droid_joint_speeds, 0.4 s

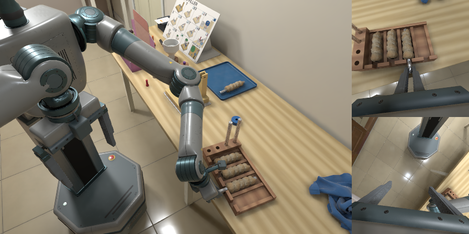R joints 111 39 -86 116 -68 98 -101, 496 -165 397, 0 0 -100, 0 100 0, 128. L joints 70 11 -89 70 49 -92 -64, 736 108 32, 26 36 -90, 81 -58 1, 13. Torso joints 737. Base. Camera 857 -304 872, -41 56 -72, 83 56 -3

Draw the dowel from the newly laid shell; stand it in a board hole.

[0.00, 0.00, 0.00, 0.00, 0.00, 0.00, 0.00, 0.00, -0.06, -0.22, -0.02, 0.18, -0.02, -0.23, 0.32, 0.92, 0.000, 0.000, 0.000, 0.000]
